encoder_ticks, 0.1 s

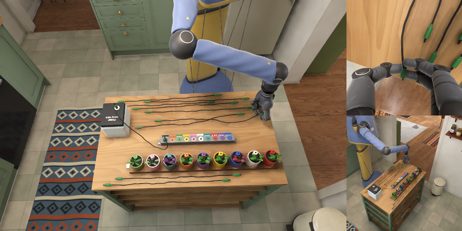R joints 76 31 -99 93 -71 -18 -24, 786 -120 928, 11 1 -99, -99 10 -10, 2, tips 0 -15 158, 15 6 160, -15 12 159. Torso joints 921. Base. Camera 1236 -768 2071, -48 15 -87, 37 93 -4
2918,2396,926,3102,1237,1847,1772,2,0,-15,158,15,6,160,-15,12,159,921,0,0,2048

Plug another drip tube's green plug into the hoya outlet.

2954,2450,895,3189,1256,1755,1710,0,0,7,143,15,-13,148,-15,-6,148,921,0,0,2048
